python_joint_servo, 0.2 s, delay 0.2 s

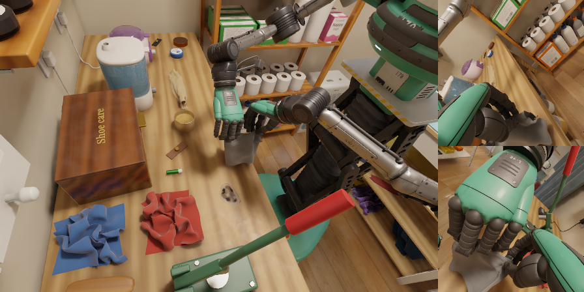R joints 38 26 -46 85 74 -71 -56, 456 -31 138, 4 5 -100, 0 100 5, 0, tips 17 46 121, 20 59 126, 4 57 125, -12 51 122, -28 54 110. L joints 30 32 -56 111 54 -60 -37, 368 -26 140, 22 -3 -97, 0 100 -3, 0, tips 17 -45 122, 22 -57 126, 4 -57 125, -12 -52 122, -27 -53 109. Torso joints 440. Base. Camera 647 362 614, -24 -58 -78, -96 27 10
right.servo_j([0.657, 0.450, -0.804, 1.491, 1.290, -1.240, -0.983])
right.gripper.move(0.000)
right.move_thumb(0.017, 0.046, 0.121)
right.move_index(0.020, 0.059, 0.126)
right.move_middle(0.004, 0.057, 0.125)
right.move_ring(-0.012, 0.051, 0.122)
right.move_little(-0.028, 0.054, 0.110)
left.servo_j([0.527, 0.566, -0.984, 1.940, 0.942, -1.052, -0.643])
left.gripper.move(0.000)
left.move_thumb(0.017, -0.045, 0.122)
left.move_index(0.022, -0.057, 0.126)
left.move_middle(0.004, -0.057, 0.125)
left.move_ring(-0.012, -0.052, 0.122)
left.move_little(-0.027, -0.053, 0.109)
torso.move(0.440)
base.move(0.000, 0.000, 0.000)

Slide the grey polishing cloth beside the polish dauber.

right.servo_j([0.658, 0.450, -0.804, 1.488, 1.293, -1.243, -0.984])
right.move_thumb(0.018, 0.064, 0.112)
right.move_index(0.020, 0.042, 0.119)
right.move_middle(0.005, 0.050, 0.122)
right.move_little(-0.028, 0.053, 0.110)
left.servo_j([0.526, 0.565, -0.985, 1.939, 0.941, -1.051, -0.643])
left.move_thumb(0.019, -0.064, 0.112)
left.move_index(0.020, -0.042, 0.120)
left.move_middle(0.004, -0.050, 0.122)
left.move_ring(-0.013, -0.052, 0.121)
